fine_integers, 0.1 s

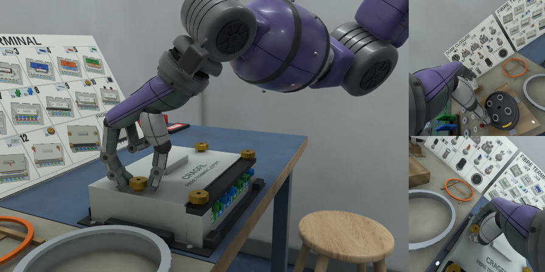R 424 36 72, 0 0 -100, 99 14 0, 26, tips 16 26 124, 24 67 125, 6 66 125, -10 42 57. L 411 353 255, 0 0 -100, -100 0 0, 96, tips 15 12 123, 21 -106 124, 4 -106 125, -13 -107 122. Base. Camera 156 400 245, 41 -88 -25, -91 -42 -1
42398,3622,7234,20573,23679,-27,2568,1552,2613,12424,2392,6714,12544,623,6649,12457,-1020,4226,5664,41144,35292,25467,22204,-22224,-11,9600,1500,1198,12309,2112,-10566,12424,395,-10620,12530,-1256,-10690,12154,0,0,0

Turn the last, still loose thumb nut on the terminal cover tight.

42368,3642,7245,13893,28203,-53,2850,1577,2448,12378,2393,6866,12543,623,6752,12560,-1020,3982,6279,41148,35288,25499,22209,-22228,-20,9600,1499,1196,12309,2112,-10563,12425,394,-10617,12531,-1257,-10692,12153,-2,-17,0
